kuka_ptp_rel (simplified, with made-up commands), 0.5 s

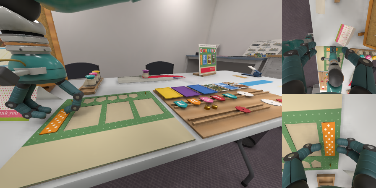R joints 121 17 -89 81 95 -75 -2, 436 139 781, 0 1 -100, -2 100 1, 34, tips 0 -26 130, 12 25 131, -12 25 131. L joints 153 97 -97 118 -60 100 52, 399 295 1045, 0 0 -100, 100 0 0, 67, tips 0 43 146, 12 -41 146, -12 -41 146. Torso joints 373. Base. Head -14 24. Camera 183 -23 930, 89 -23 -41, -25 -97 0

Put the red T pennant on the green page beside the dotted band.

R: PTP_REL {A1 2.59, A2 19.83, A3 2.16, A4 20.59, A5 3.50, A6 -2.56, A7 1.58}
R: GRIP(35.5)
L: PTP_REL {A1 -0.12, A2 0.04, A3 -0.08, A4 0.04, A5 -0.07, A6 -0.11, A7 -0.07}
L: GRIP(67.5)
